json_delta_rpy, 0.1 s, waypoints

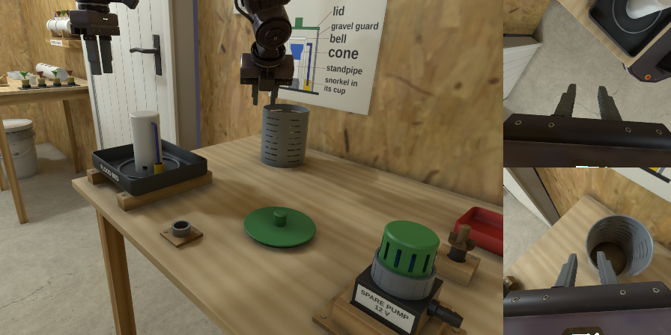R 755 -9 165, 49 41 -77, 64 -77 0, 30. L 515 289 222, 0 0 -100, -87 -50 0, 34. Camera 137 -484 301, 72 59 -37, 64 -76 3

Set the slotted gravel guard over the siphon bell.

{"right": {"position": {"x": 20.3, "y": 15.9, "z": -28.1}, "rotation": {"roll": 0.0, "pitch": -0.2, "yaw": 0.0}, "grip": 0.18}, "left": {"position": {"x": 0.3, "y": 0.5, "z": 0.0}, "rotation": {"roll": -0.1, "pitch": -0.4, "yaw": 0.0}}}
